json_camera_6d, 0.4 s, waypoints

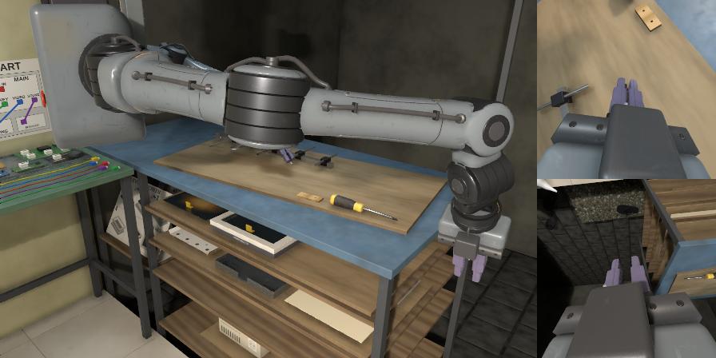R 345 155 741, 21 76 61, -81 -21 55, 18. L 70 -73 1482, 47 84 -28, -88 43 -18, 7. Base. Camera 568, 0 -93 -38
{"right": {"position": [0.345, 0.155, 0.741], "rotation": [-0.549, 0.611, -0.571, -0.809, -0.215, 0.548], "gripper": 0.018}, "left": {"position": [0.070, -0.073, 1.482], "rotation": [0.031, -0.331, -0.943, -0.883, 0.433, -0.181], "gripper": 0.007}, "base": [0.000, 0.000, 0.000]}

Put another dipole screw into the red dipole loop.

{"right": {"position": [0.344, 0.154, 0.741], "rotation": [-0.550, 0.610, -0.571, -0.808, -0.214, 0.549], "gripper": 0.018}, "left": {"position": [0.028, -0.107, 1.560], "rotation": [-0.466, 0.045, -0.884, -0.777, 0.456, 0.433], "gripper": 0.000}, "base": [0.000, 0.000, 0.000]}
